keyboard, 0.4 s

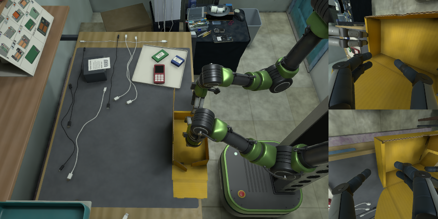R 129 994 596, -21 92 -32, 3 -32 -95, 54, tips 0 -36 145, 12 33 149, -12 37 147. L 94 965 471, -10 78 62, -9 61 -79, 49, tips 0 33 146, 12 -33 147, -12 -32 147. Base. Camera 1890, -1 86 51, 100 1 0

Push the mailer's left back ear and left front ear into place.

R> a16 f6 s60 i9 e4 j5 index 0 1 -1 middle 0 -1 -1 L> a3 r3 s89 i11 e2 j3
